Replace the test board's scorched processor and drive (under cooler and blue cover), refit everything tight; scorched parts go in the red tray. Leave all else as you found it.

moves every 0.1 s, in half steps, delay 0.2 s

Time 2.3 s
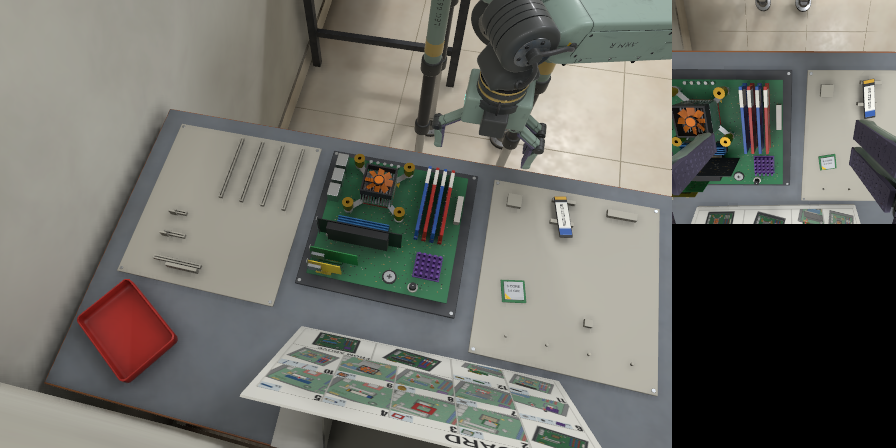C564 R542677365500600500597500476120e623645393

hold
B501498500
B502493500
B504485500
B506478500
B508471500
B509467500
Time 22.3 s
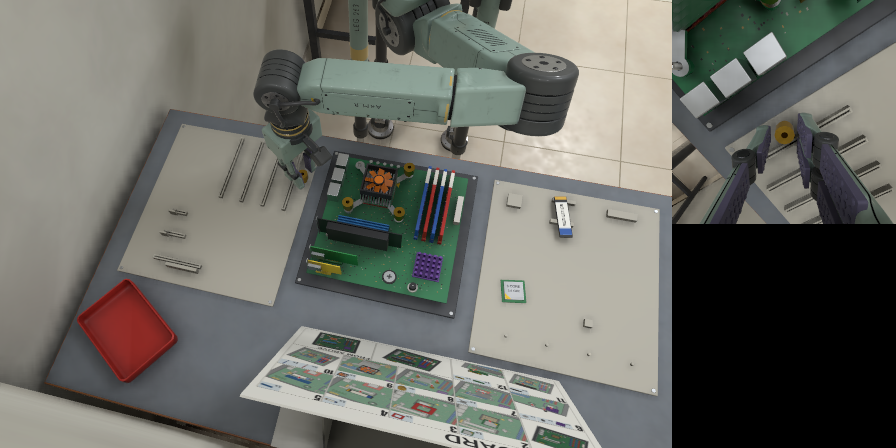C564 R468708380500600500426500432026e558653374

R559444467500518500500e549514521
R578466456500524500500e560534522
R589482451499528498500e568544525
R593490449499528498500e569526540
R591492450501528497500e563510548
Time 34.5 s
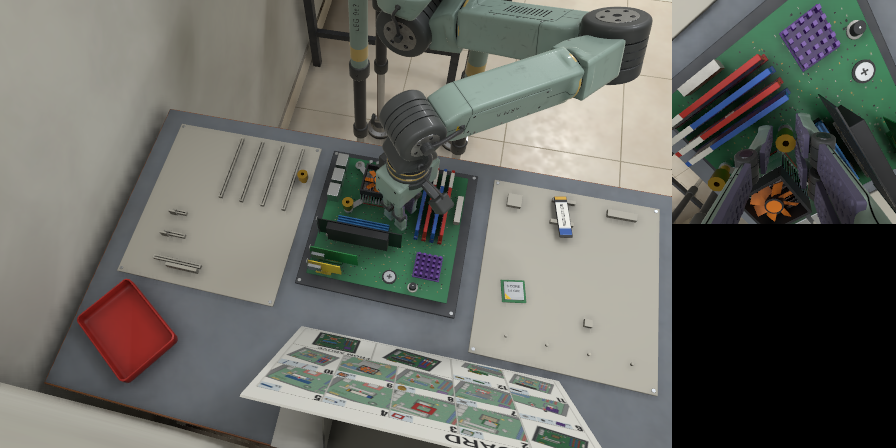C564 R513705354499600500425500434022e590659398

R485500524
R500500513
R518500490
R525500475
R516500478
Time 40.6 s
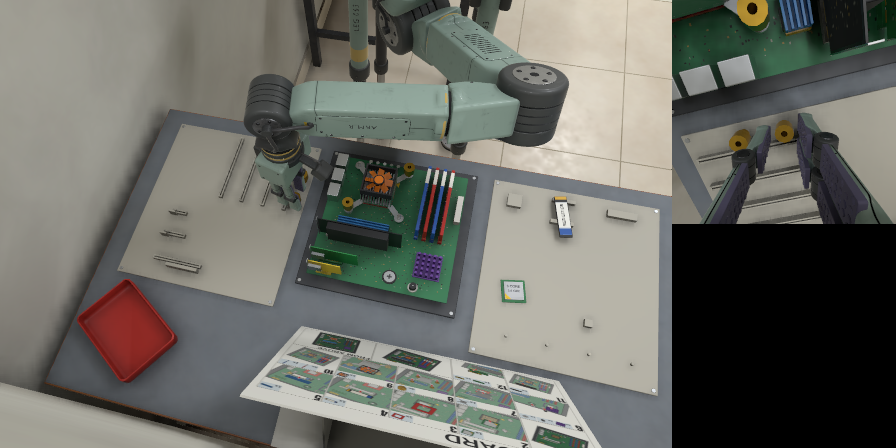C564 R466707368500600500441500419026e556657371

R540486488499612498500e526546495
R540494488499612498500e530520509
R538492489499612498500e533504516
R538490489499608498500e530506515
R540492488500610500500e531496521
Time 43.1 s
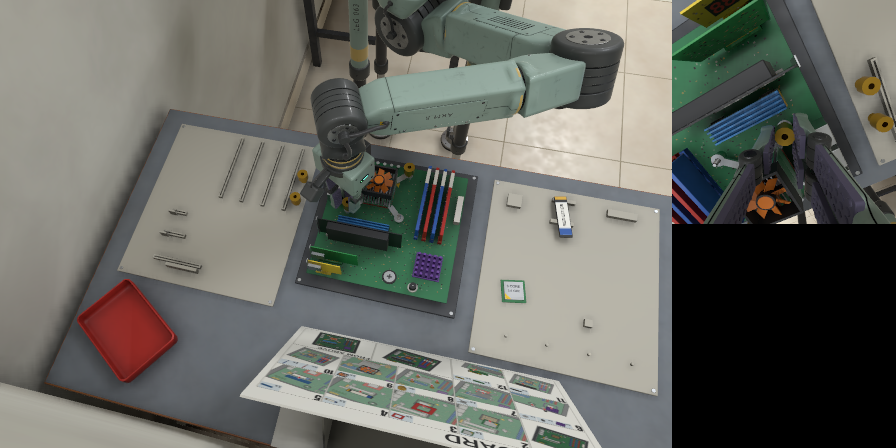C564 R489706361500600500414500551020e575654385

hold
R500500500500506500500
R500498500500540500500
R499496498500568500500
R492496488500550500500
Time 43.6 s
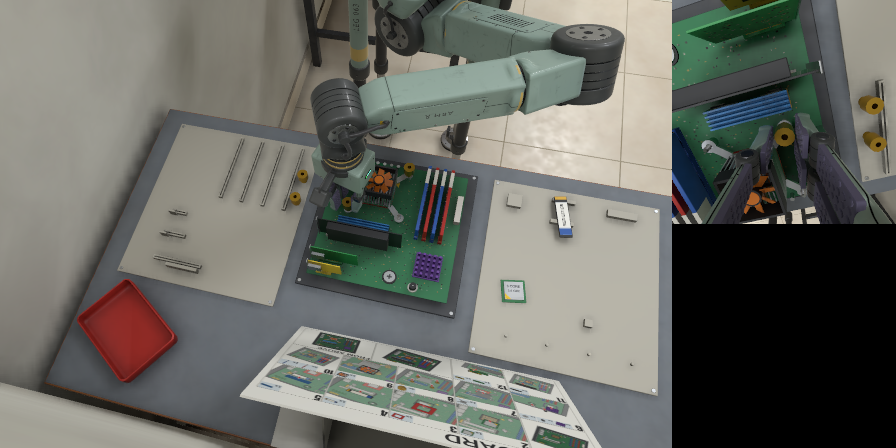C564 R489705361500600500423500564021e575655384

R485498482500520500500
R484500491
R491500505
R512500523e516506509
R533500533
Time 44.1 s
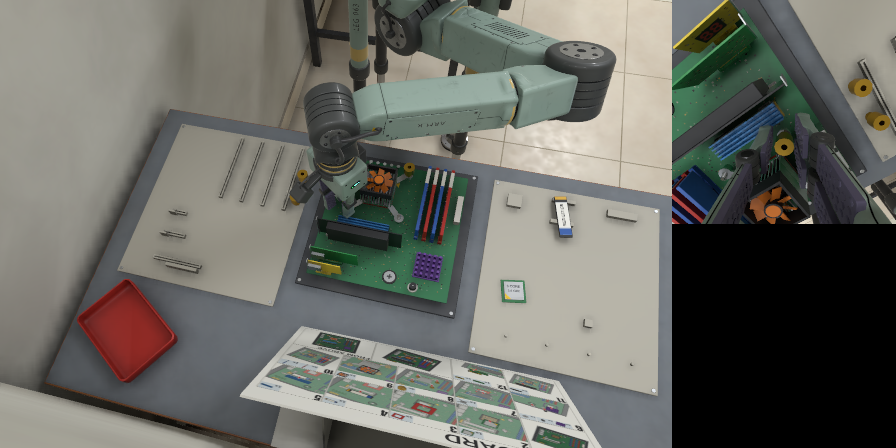C564 R486705359500600500435500576021e573657381

R531500523
R517500501
R489500474
R467502465
R469502477
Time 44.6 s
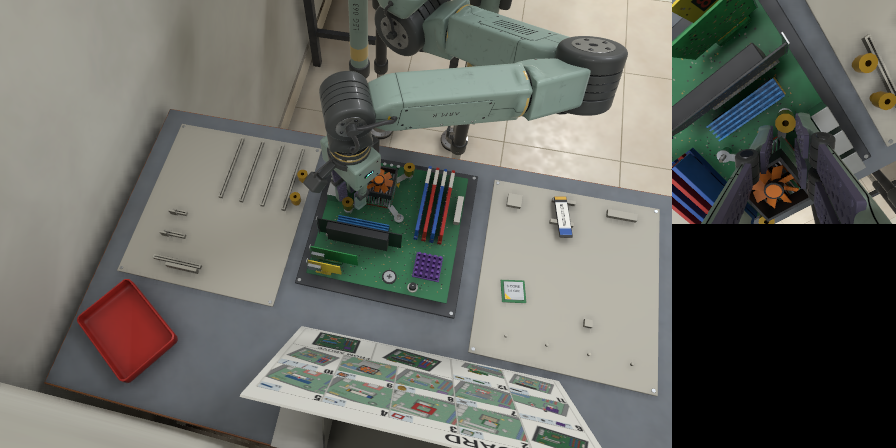C564 R489705360500600500435499576022e577659383

R485500501
R512500523
R533500533
R533500523
R517500501
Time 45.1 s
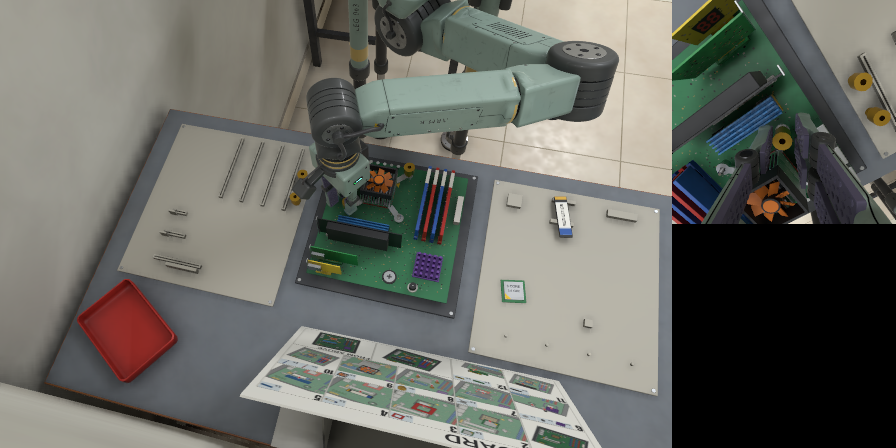C564 R489705362500600499434500576022e576658383

R488500477
R467500465
R469500477
R484500501
R512500523
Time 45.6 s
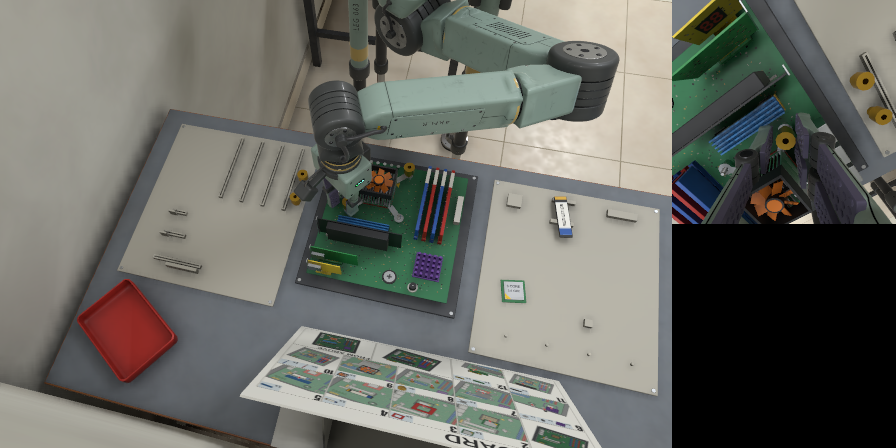C564 R486705359500600500435500576021e573658381

R534500533
R533500523
R515500499
R487500475
R467500465
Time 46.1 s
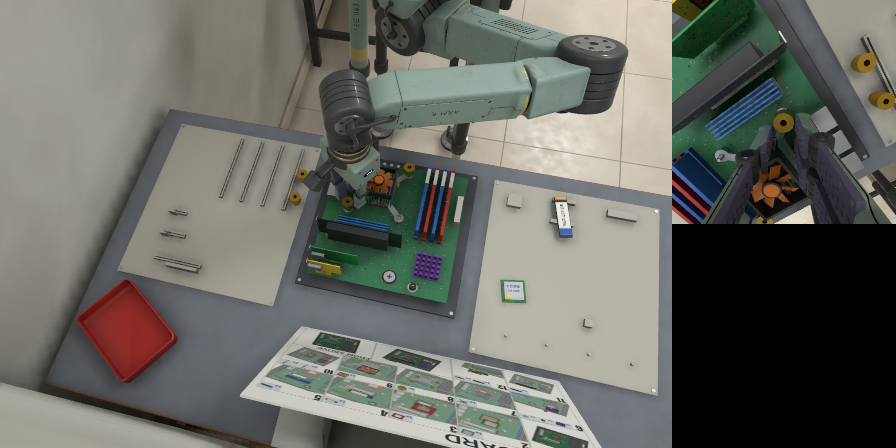C564 R491705363500600500435500576022e578659385

R469500479
R485500501
R512500523
R533500533
R531500521
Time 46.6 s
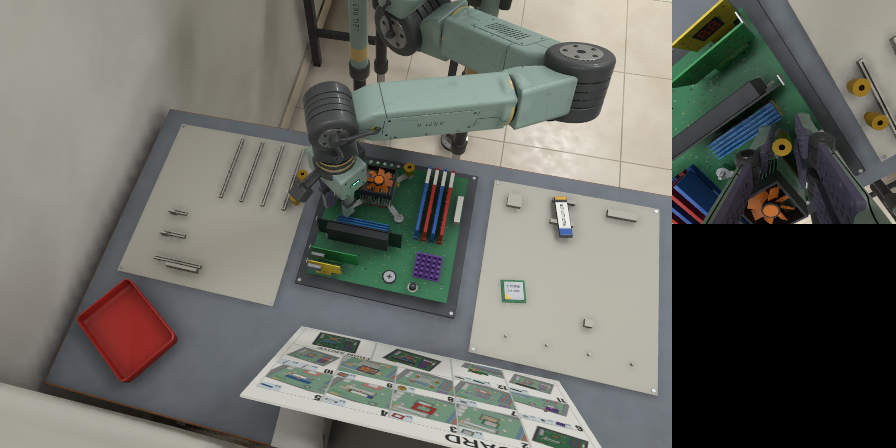C564 R487705360500600500434500575022e574658382

R516500499
R487500475
R467500465
R469502477
R485502501
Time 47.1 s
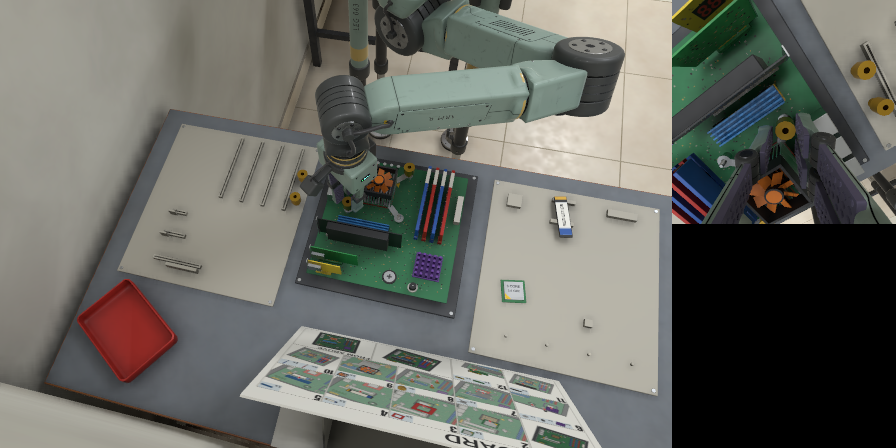C564 R488705359500600500435499576022e574658382

R512500523
R533498533
R531498523
R515500499
R489502474
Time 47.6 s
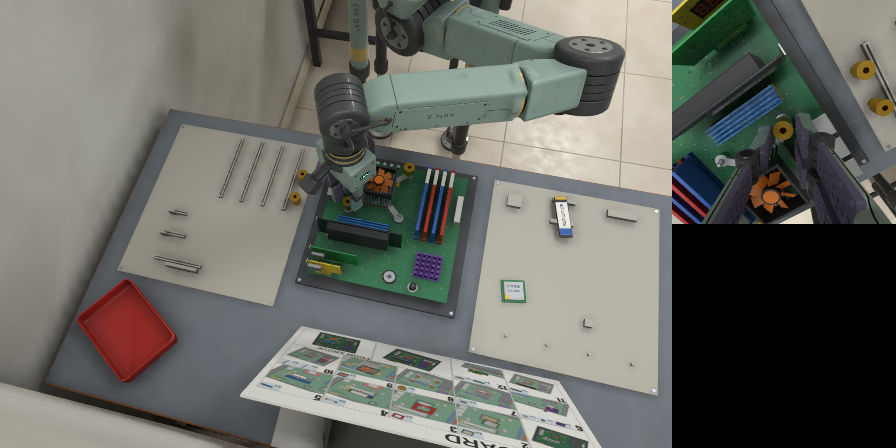C564 R491705363500600499435500576021e578658385

R467500465e464502470
R469500477
R484500501
R512500523
R534500533
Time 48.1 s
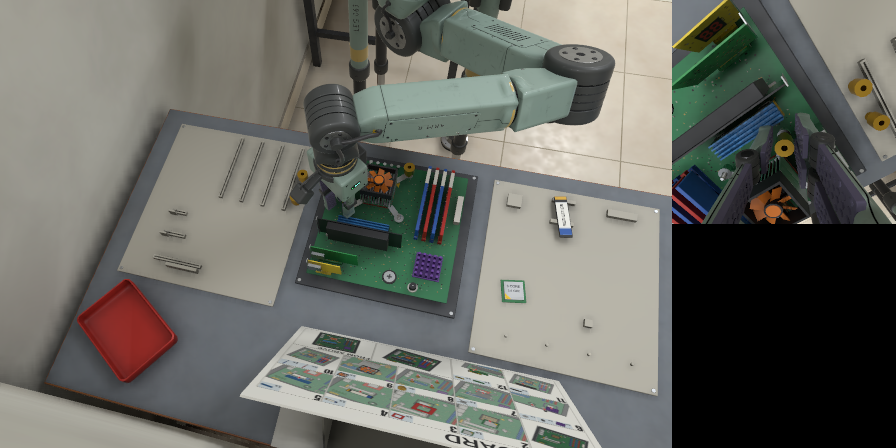C564 R486705359500600501434500576021e573658380

R531500521
R515500499
R489500474
R467500467
R469500479
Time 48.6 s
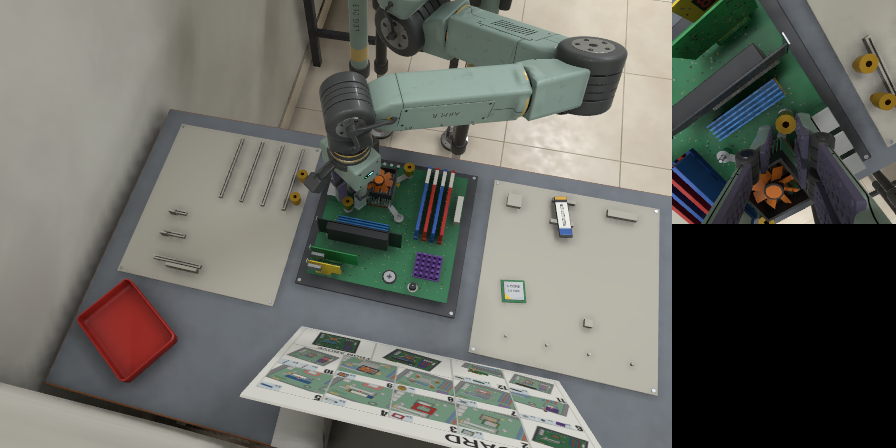C564 R489705360500600500435500576022e576659383

R482500498
R506500511
R521500512
R518500511
hold
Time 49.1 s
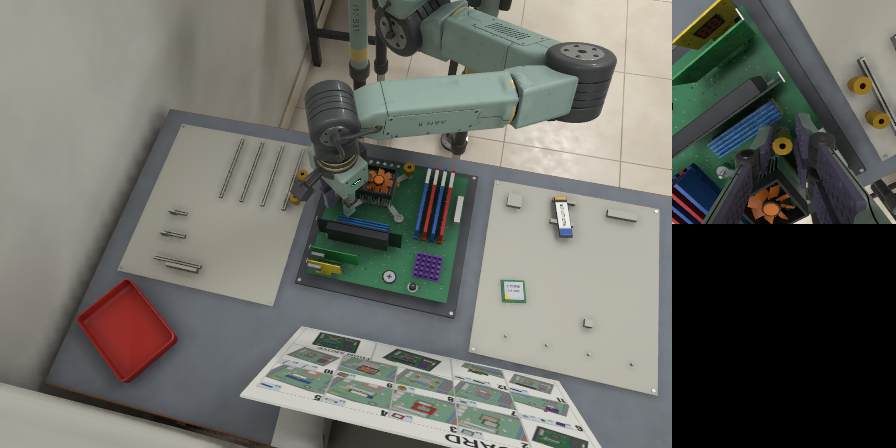C564 R489705361500600500434500576021e575658382

hold
hold
R492500488
R484500478
R483500489
R491500505
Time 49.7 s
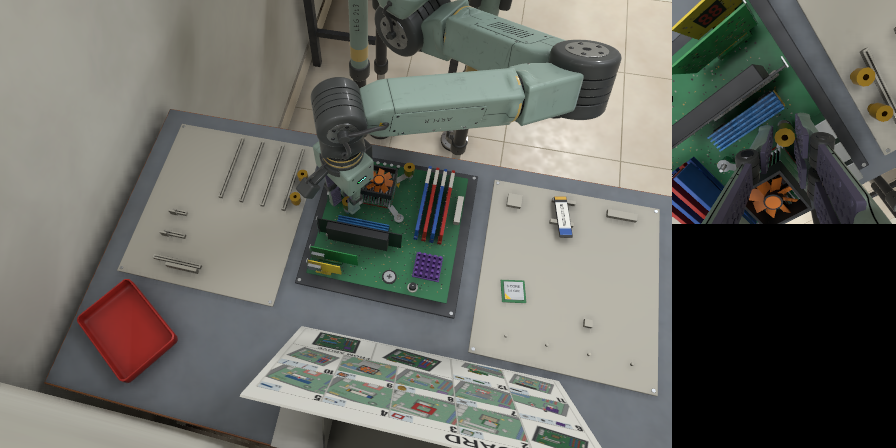C564 R488705359500600500435500576022e573658381

R515500525
R535500535
R531500523
R516500499
R487500475
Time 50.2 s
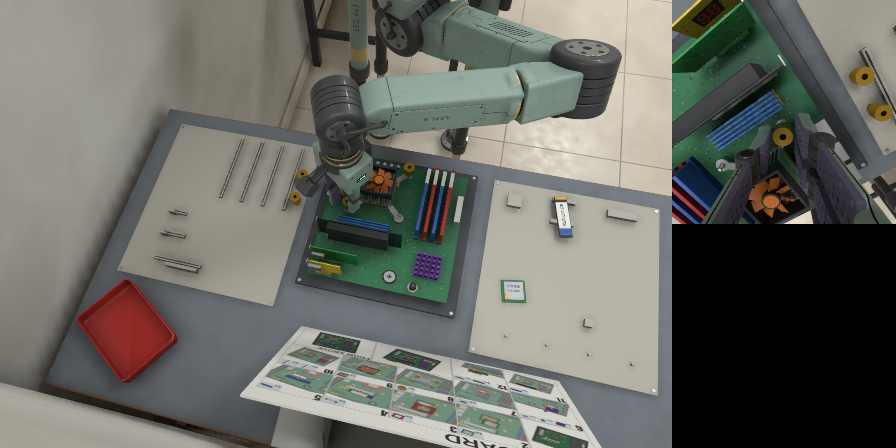C564 R491705363500600499435500576021e578658385

R467500465
R473502477
R492502503
R513500521
R526500527
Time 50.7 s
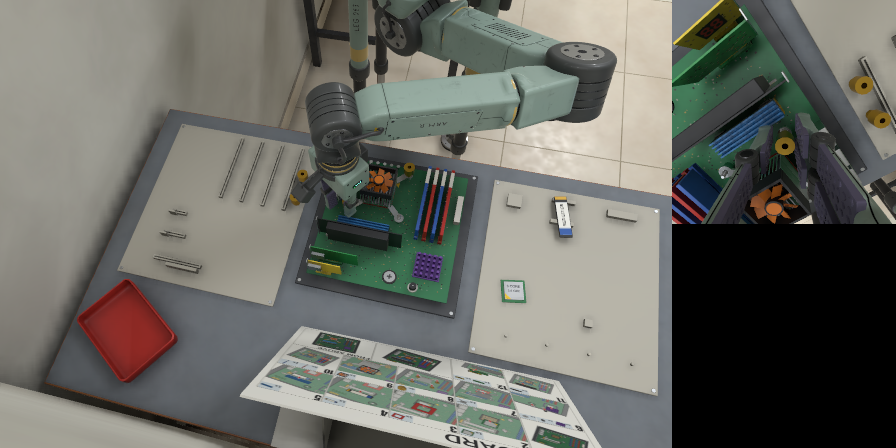C564 R487705359500600500435500576021e573658381

R522500516
R510500499
R490500482
R476500474
R477500482
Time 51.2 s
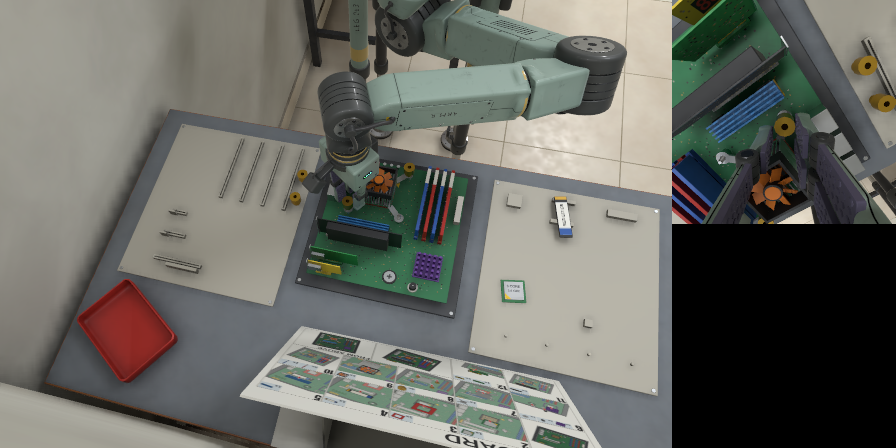C564 R490705361500600500435500576022e576658383

R489500499
R510500518
R525500525
R522500516
R510500499
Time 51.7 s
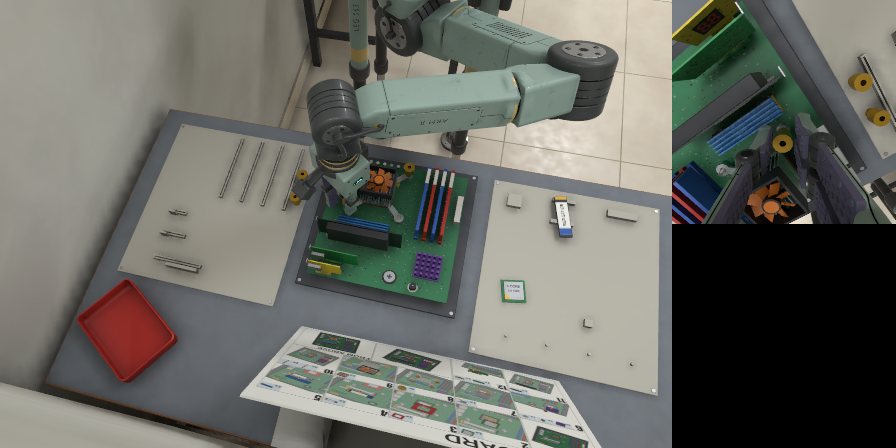C564 R489705361500600500434500576021e576658384

R490500482
R475500475
R477500482
R489500499
R510500518
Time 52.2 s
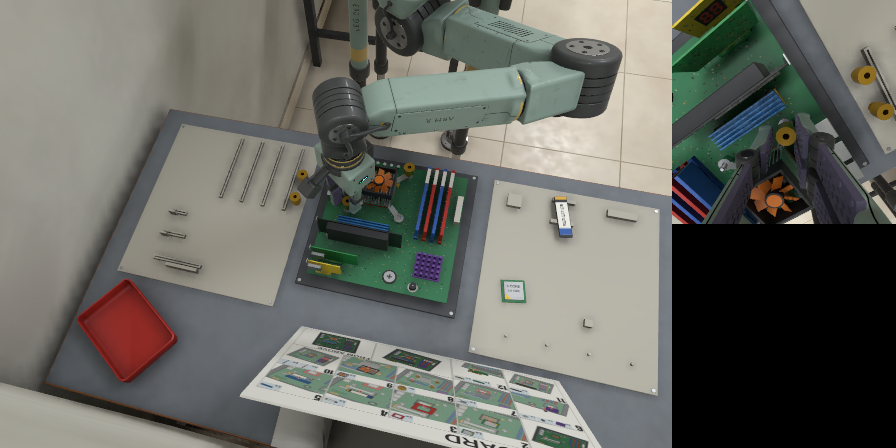C564 R487705359500600500435500576021e574658381

R524500526
R522500516
R510500499
R492500482
R477500476
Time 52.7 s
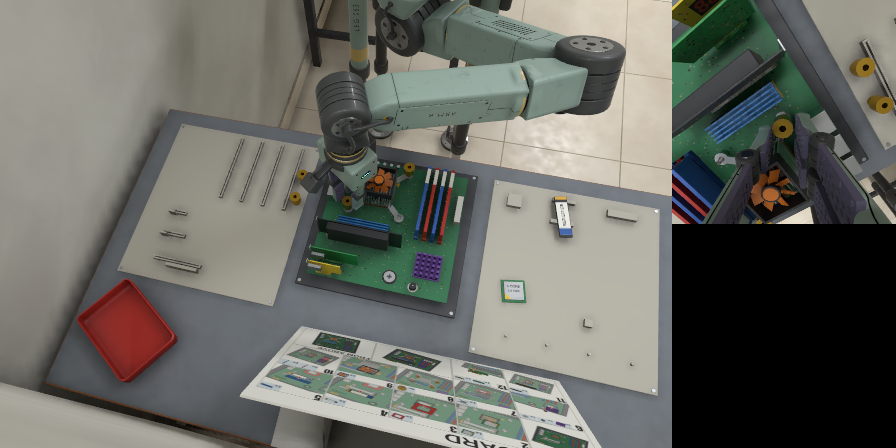C564 R491705363500600499435500576021e577658384

R478502484
R488500502
R508500516e510506505
R525500523
R524500515
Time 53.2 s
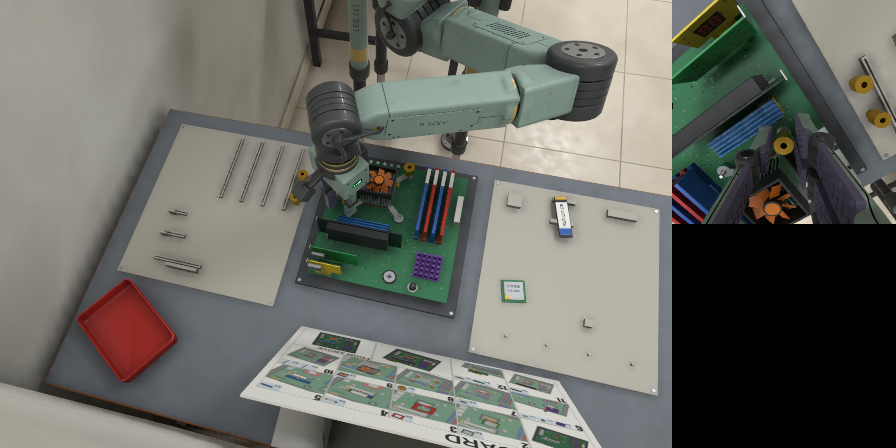C564 R488705361500600500434500576022e574658382

R513500500
R495500491
R485500488500504500500
R487500492500522500500
R495500498500540500488
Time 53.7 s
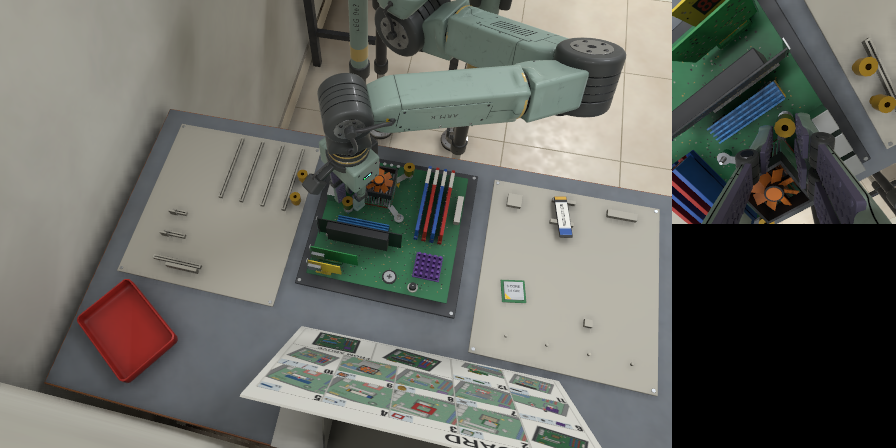C564 R489705361500600500435500576021e576659383

R500500500500530500500
R500500500500504500500
R500500500500468500500
R500498500500440500500
R500496500500426500500
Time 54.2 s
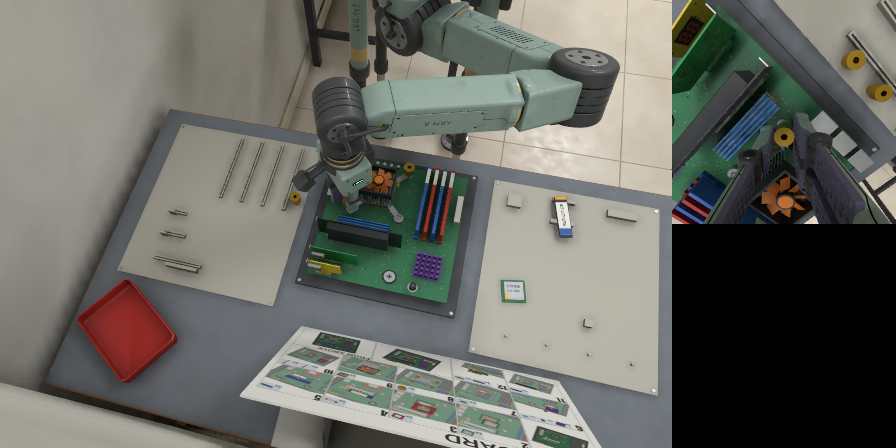C564 R489705361500600500442500582018e575660382

R500496500500426500500
R500498500500454500500
hold
hold
hold
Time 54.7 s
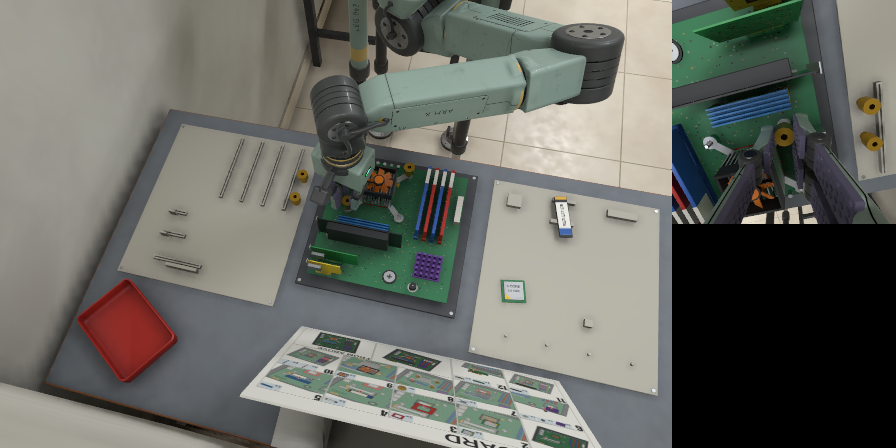C564 R489704361500600500411500545017e575653385

R499482503
R495466510
R478472539e486486496
R458488569e475508475
R449500585e466506469
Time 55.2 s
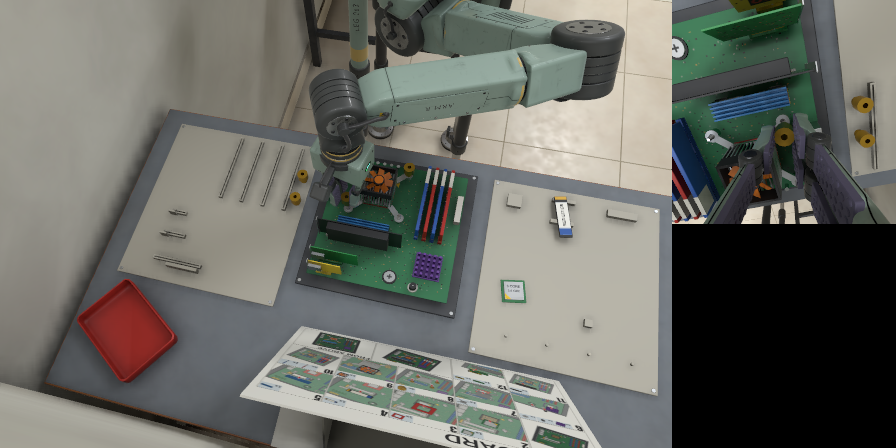C564 R487699365500600500411500545017e574650385

R446510590e456506464
R445514593e446508459
R448520588e443504462
R467540558e457528462
R483558529e475548464
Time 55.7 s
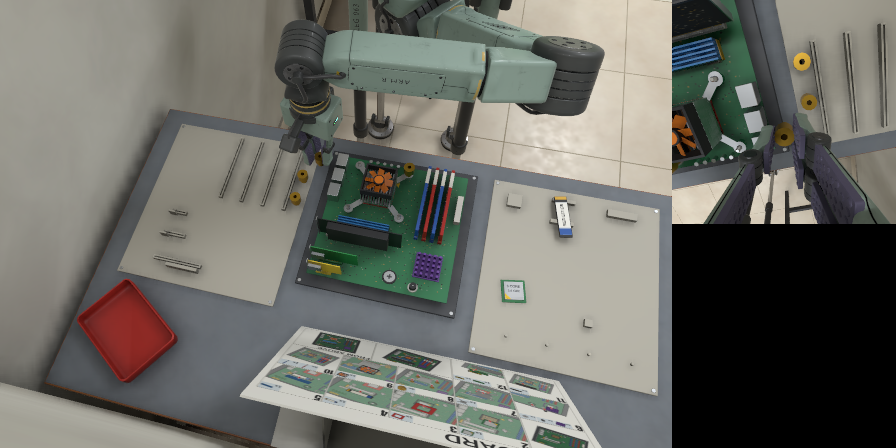C564 R474701386500600499411501546017e561652376

R494552508e495538480
R499534503e500518494
R500516500
R500506500500500500510
R500502500
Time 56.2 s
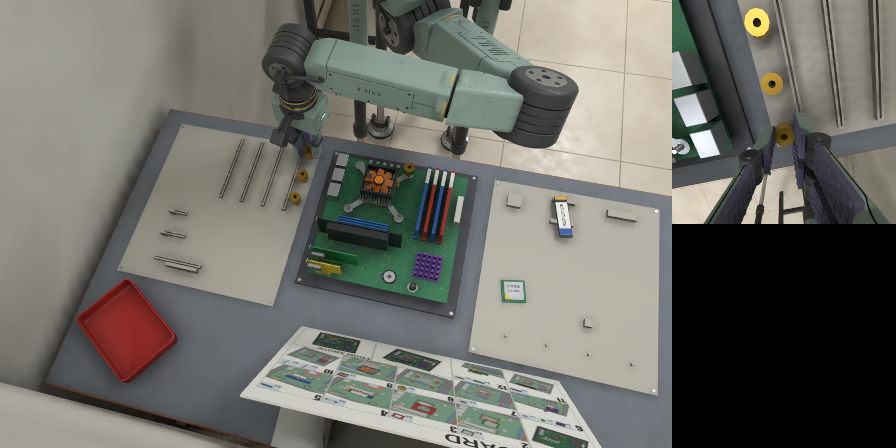C564 R470713392500600500411500546017e558659371

hold
hold
hold
hold
R499484498
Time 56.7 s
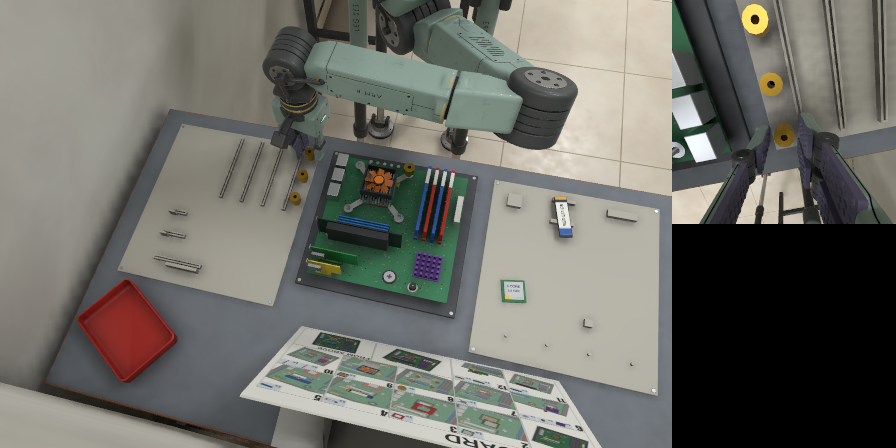C564 R470713392500600500411500546027e558659371

R504468499500502500500
R521450495500514500500
R542440486500530500500
R564452478500548500500e560520526
R584474473500560500500e582516548
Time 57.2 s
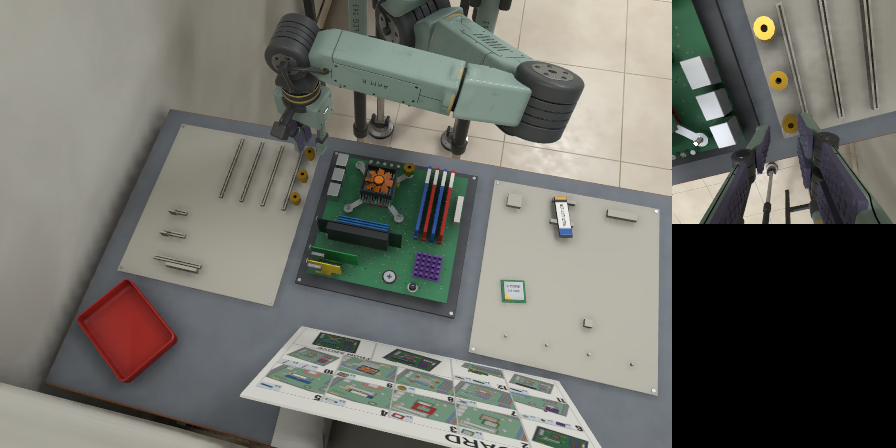C564 R475703391499600500417500555027e562659374

R594484472499568498500e595504569
R596484471499570498500e591498581
R591484471499568498500e581500582
R593484470501568497500e575502584
R593490470501568497500e567504585
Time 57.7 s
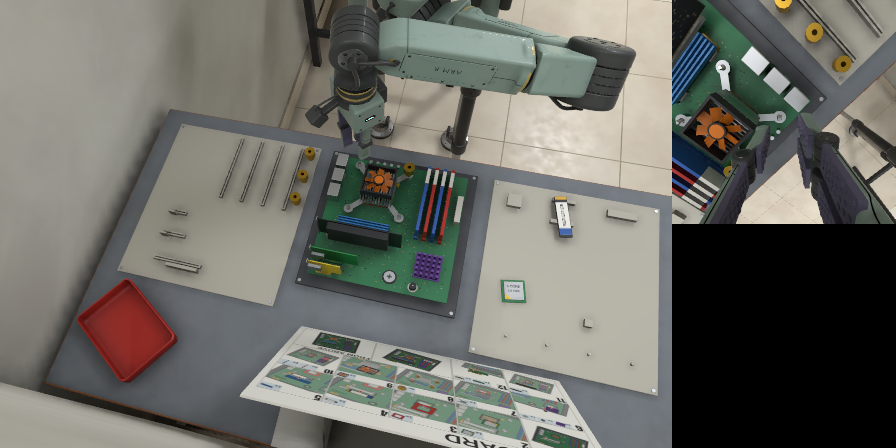C564 R499697383499600499464500593027e586661391

R586500473499562498500e553502581
R556526483499540498500e537490570
R523550492499516498500e517476551
R503548497499504498500e509484526
R500530500e505498509
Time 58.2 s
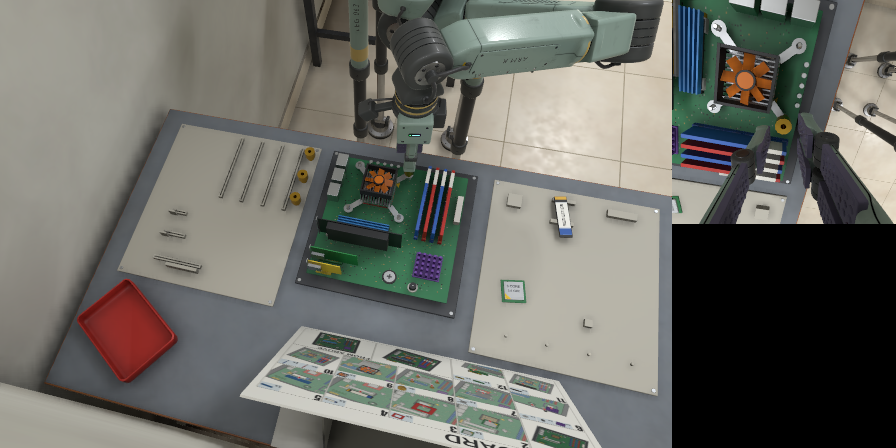C564 R517703377500600500507500600027e598660411

R500516500
R500504500
hold
hold
R500500500500498500482
R500500500500496500500
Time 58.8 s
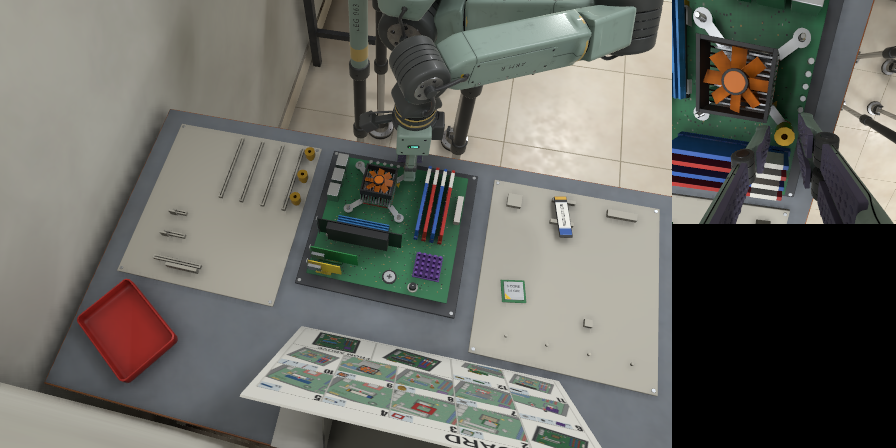C564 R517705378500600500507500600027e599660412

R500500500500490500500
R500500500500478500500
R500500500500450500500
R500500500500422500500
R500500500500410500500e499478517
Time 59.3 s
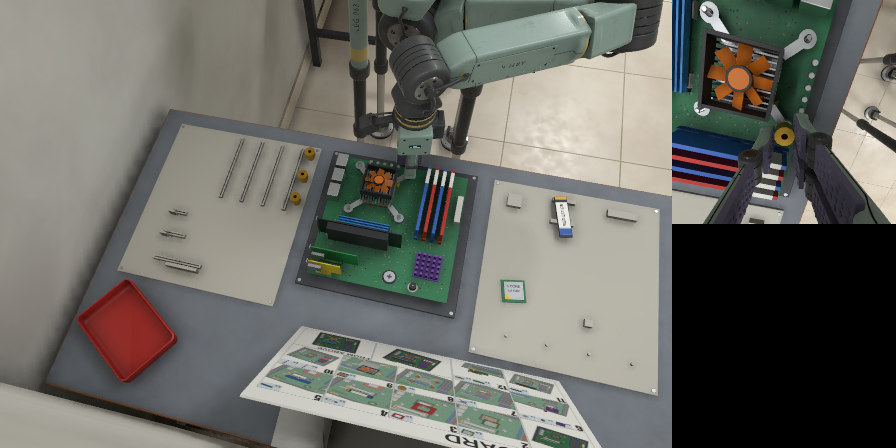C564 R517705378500600500494500600018e598656414

R500500500500414500510e501498504
R500500500500446500504
R500500500500480500500
hold
R500500500500508500500
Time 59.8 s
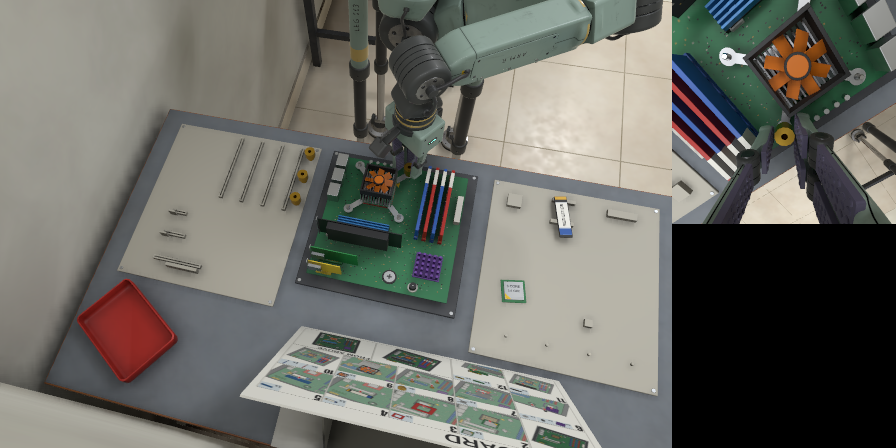C564 R517705378500600500434500575021e598652417

R500498500500540500500
R497496497500568500500
R488498489500550500500
R478500484
R479500494
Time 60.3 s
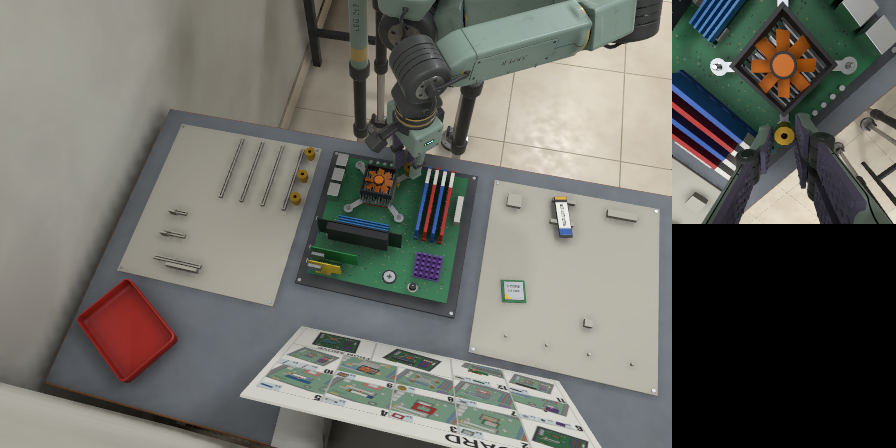C564 R516705377500600500461500592022e598658411

R492500507498500501500
R518500517
R541500520
R537500509
R515500495
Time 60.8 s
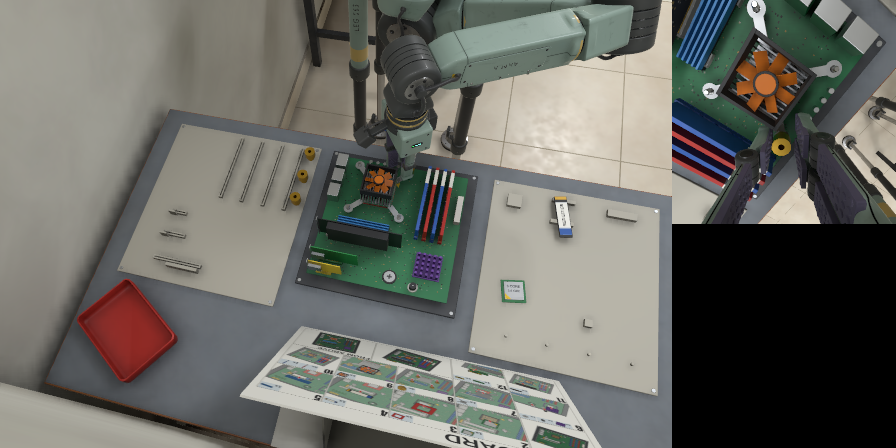C564 R516705378500600499465501594022e599659414

R481500481
R459500478
R464500489
R487500506
R518500517
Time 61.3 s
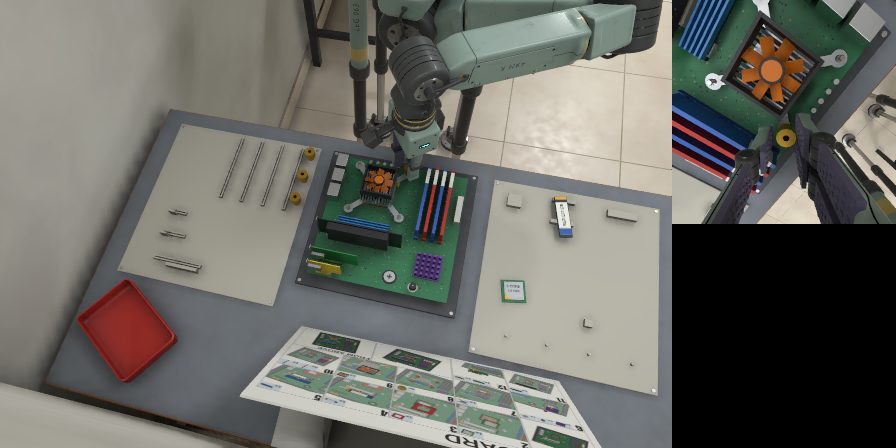C564 R513705376500600500465500593021e596657409

R540500518
R535500509
R514500493
R481502481
R459502478
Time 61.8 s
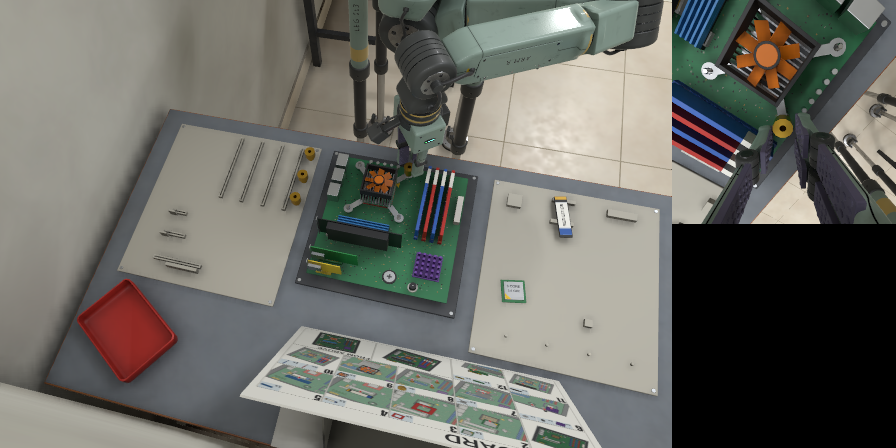C564 R519705378500600500465500594022e600660415

R464500489
R487500505
R518500517
R539500521
R535500509
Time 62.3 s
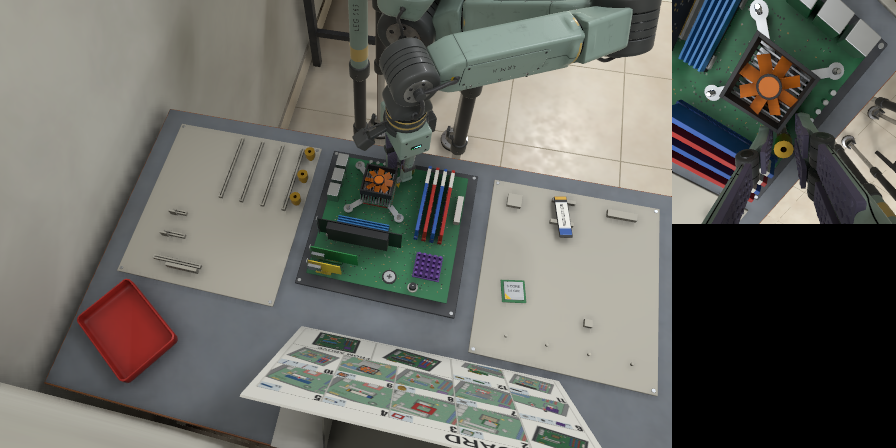C564 R515705377500600499464501593022e598658411

R514500493
R482500483
R459500478
R464500489
R487500505
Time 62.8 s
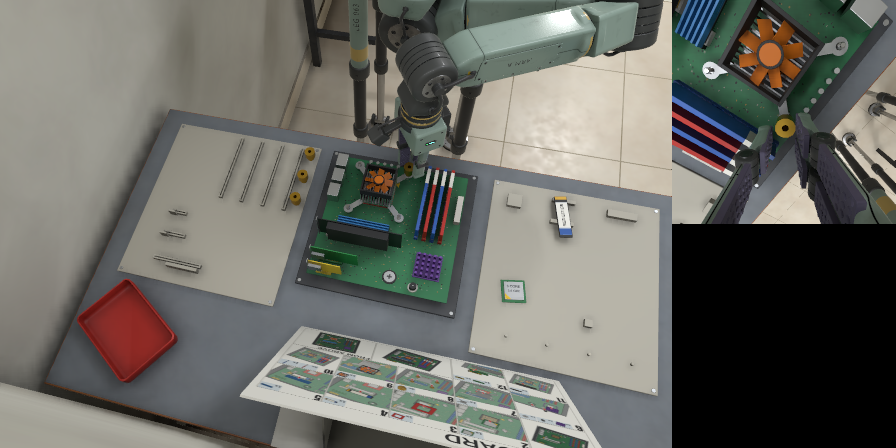C564 R516705377500600500465500594022e597658410

R518500517
R539500521
R535500509
R515500495
R483500481
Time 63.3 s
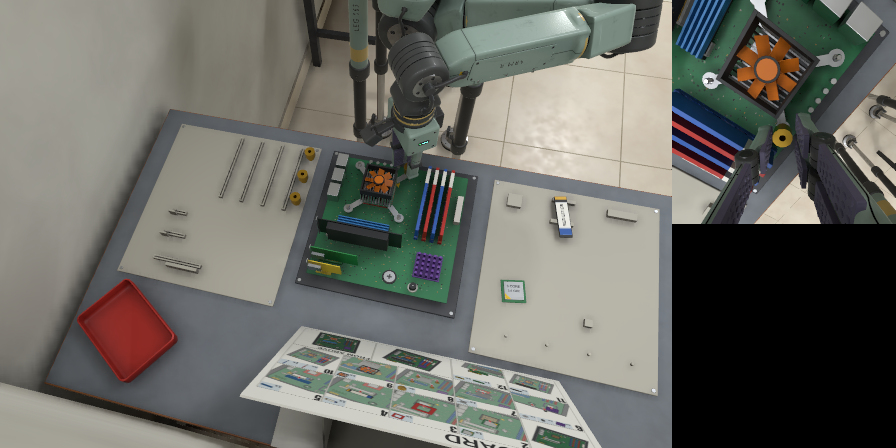C564 R518705379500600499464500593021e600660415

R459500478
R464500489
R485500505
R518500517
R541500520
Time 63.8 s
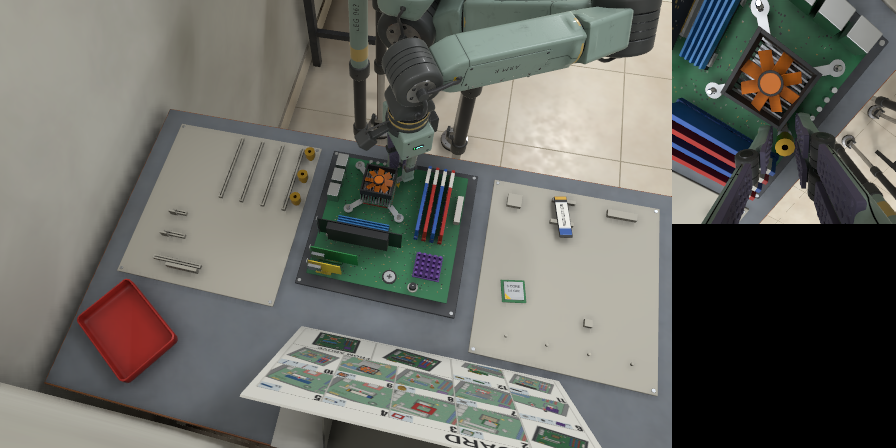C564 R513705377500600500464500593021e596658409

R535500509
R513500494
R481500481
R459500480
R465500491
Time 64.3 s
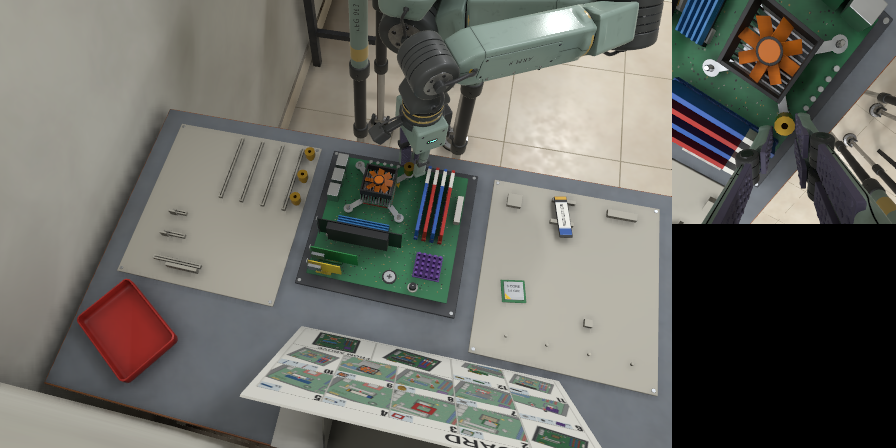C564 R518705378500600500465500594022e599660413

R487500506
R518500517
R540500518
R537500509
R515500495
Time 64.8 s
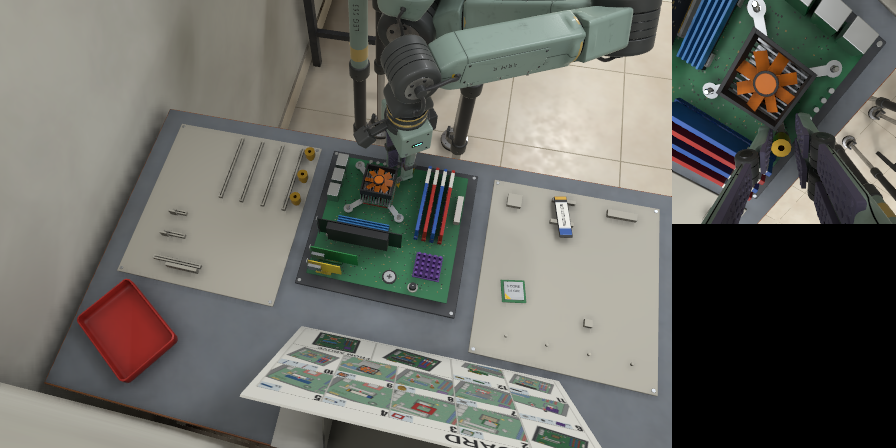C564 R516705378500600499464501593022e599660413

R481500481
R459500480
R464500489
R487502505
R518500517
